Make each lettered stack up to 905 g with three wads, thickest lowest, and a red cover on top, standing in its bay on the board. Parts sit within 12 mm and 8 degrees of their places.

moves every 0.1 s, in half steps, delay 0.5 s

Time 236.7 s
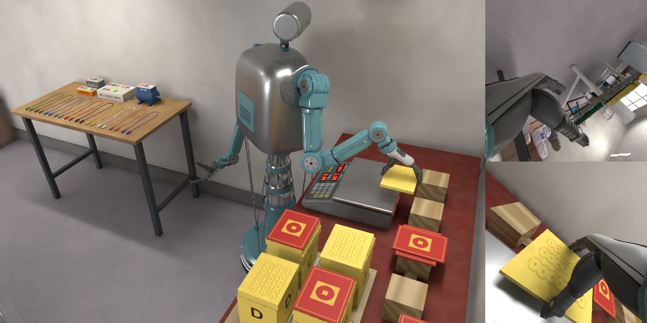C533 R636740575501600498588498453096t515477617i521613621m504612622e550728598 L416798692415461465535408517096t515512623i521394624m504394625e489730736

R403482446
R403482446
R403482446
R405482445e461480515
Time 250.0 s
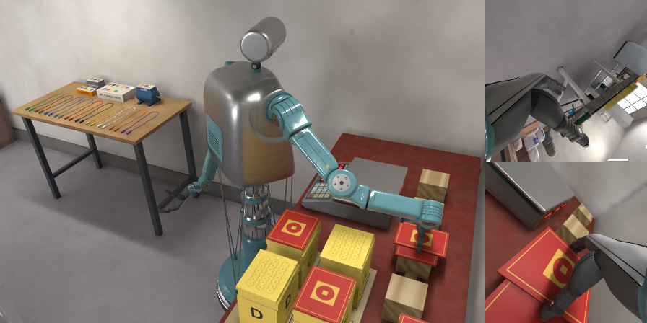C533 R641761514503600498548501588096t515475617i521614620m504613622e568700518 L384798635415461465535408517096t515512623i521394624m504394625e457730679

R486442508502508499500
R472424515502516499500
R453428523500526500500
R440442528500534500500
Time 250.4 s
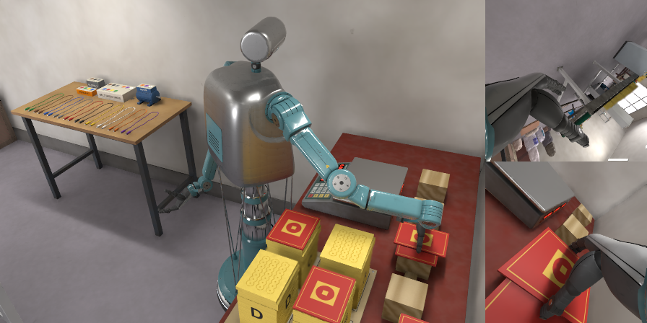C533 R641761514503600497548501588096t515476618i521613621m504612623e567700518 L384798635415461465535408517096t515512623i521394624m504394625e457730679

R432450524502538499500
R430452519502540499500
R430454508503540501500
R431454499503538501500
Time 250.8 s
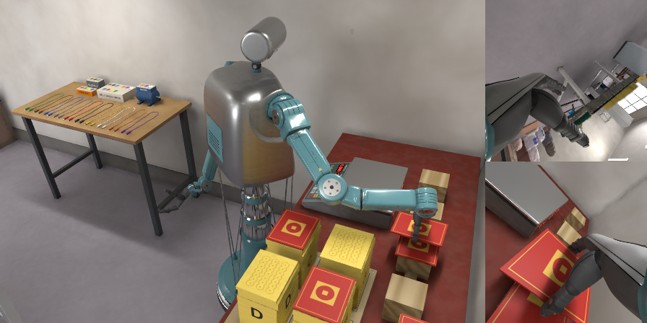C533 R635747517503600497558501581096t515479619i521612621m504612623e554702511 L384798635415461465535408517096t515512623i521394624m504394625e457730679

R431456488502538499500
R432460479500538500500
R434470470501538502500
R439482464501538502500e447514523
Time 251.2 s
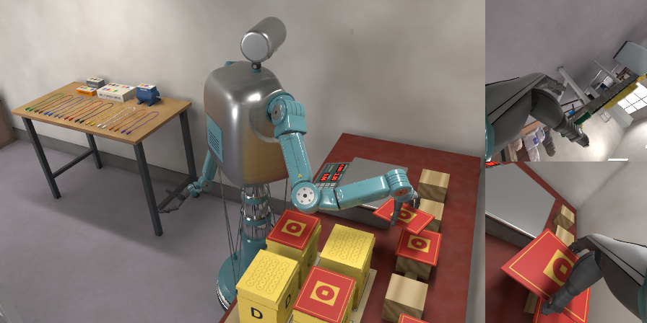C533 R622738521503600497577500564096t515480619i521612621m504612623e538706509 L384798635415461465535408517096t515512623i521394624m504394625e457730679

R443492458500538500500
R446498455500536500500
R447500452500536500500
R448500450500538500500
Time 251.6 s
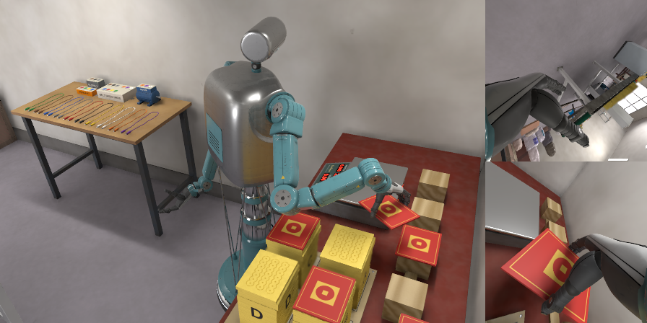C533 R606728517502600497593499536096t515481620i521612621m504612623e519709512 L384798635415461465535408517096t515512623i521394624m504394625e457730679

R450500449500538500500t501509503
R448500450500538500500
R447500452500538500500
R445500453500538500500
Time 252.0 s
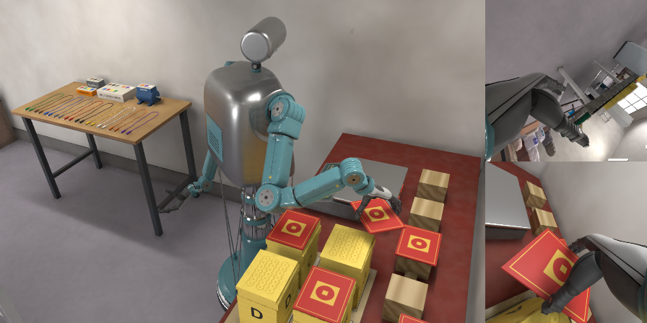C533 R595727508501600497599499513096t515481620i521612621m504612623e510712517 L384798635415461465535408517096t515512623i521394624m504394625e457730678

R444504455498538501500
R443512460498538501500
R455528473500530500500
R470542484500518500500
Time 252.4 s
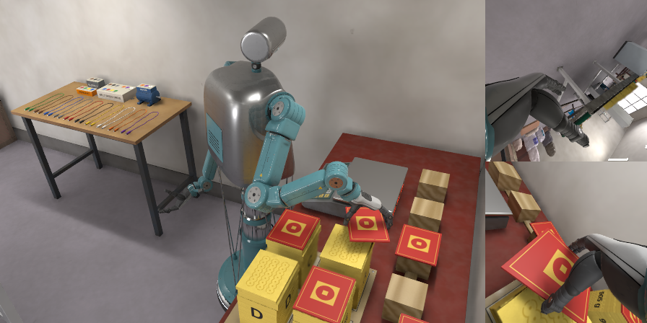C533 R582727496501600497598498480096t516481620i521612621m504612623e500713524 L384798635415461465535408517096t515512623i521394624m504394625e457730678

R484544491500510500500
R494534496t499509503i500495502
R500518500
R500506500
